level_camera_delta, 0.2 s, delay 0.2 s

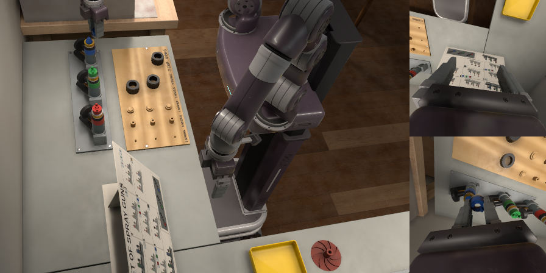R -220 1090 1144, 1 100 -1, 66 -1 -76, 29. L 165 957 527, 0 100 0, 23 0 -97, 94. Base. Camera 1315, 12 82 56, 99 -15 0

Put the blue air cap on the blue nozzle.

R469534512501470502494 L500500500500500500500 B500500500
